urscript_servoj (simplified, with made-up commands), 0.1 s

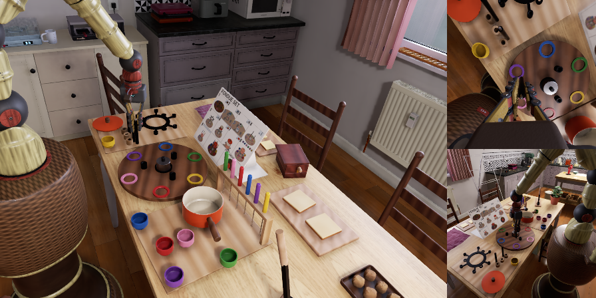R joints 4 1 36 109 1 34 -46, 469 -24 184, 0 1 -100, 66 -75 -1, 12. Torso joints 245. Base. Camera -231 -1028 927, 65 50 -57, 65 -75 7
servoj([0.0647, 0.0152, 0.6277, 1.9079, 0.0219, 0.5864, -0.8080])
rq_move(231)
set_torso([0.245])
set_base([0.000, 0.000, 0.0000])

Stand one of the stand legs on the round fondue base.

servoj([0.1672, 0.0171, 0.6508, 1.9263, 0.0004, 0.5458, -0.8787])
rq_move(255)
set_base([0.000, 0.000, 0.0002])
